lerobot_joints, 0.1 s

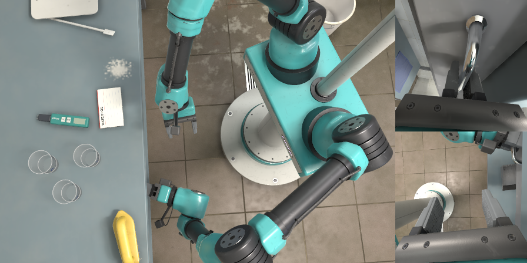R joints -17 32 124 42 18 78, 465 -46 186, 12 56 -82, 98 -21 0, 66. L joints 10 66 104 130 67 83, 662 57 51, 77 -63 -6, 6 -3 100, 12. Camera 519 184 1374, -8 -17 -98, -92 39 1
{"right_j1.pos": -17.0, "right_j2.pos": 31.8, "right_j3.pos": 124.1, "right_j4.pos": 42.3, "right_j5.pos": 17.6, "right_j6.pos": 77.8, "right_grip.pos": 70, "left_j1.pos": 10.3, "left_j2.pos": 66.4, "left_j3.pos": 103.6, "left_j4.pos": 130.3, "left_j5.pos": 67.4, "left_j6.pos": 82.7, "left_grip.pos": 12}

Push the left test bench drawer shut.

{"right_j1.pos": -17.0, "right_j2.pos": 31.8, "right_j3.pos": 124.1, "right_j4.pos": 42.3, "right_j5.pos": 17.6, "right_j6.pos": 77.8, "right_grip.pos": 70, "left_j1.pos": 10.3, "left_j2.pos": 66.3, "left_j3.pos": 103.8, "left_j4.pos": 130.4, "left_j5.pos": 67.2, "left_j6.pos": 81.6, "left_grip.pos": 55}
